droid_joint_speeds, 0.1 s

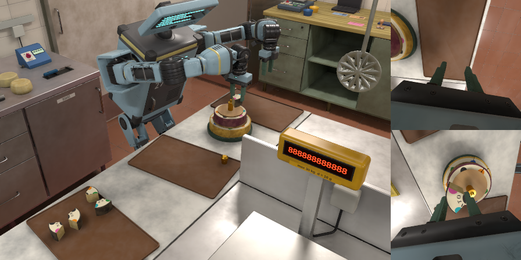R joints 127 -1 -91 73 105 -93 -22, 480 73 203, 0 0 -100, -99 -11 0, 40. L joints 120 71 -79 111 99 -106 41, 425 384 212, 0 0 -100, 1 100 0, 44. Torso joints 447. Base. Camera 1396 -1150 1003, -58 60 -54, 72 69 -1

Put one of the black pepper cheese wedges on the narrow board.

[0.01, 0.02, 0.01, 0.04, 0.00, 0.00, 0.03, 0.66, 0.01, 0.01, 0.01, 0.03, 0.01, -0.01, 0.02, 0.60, 0.000, -0.003, 0.099, -0.16]
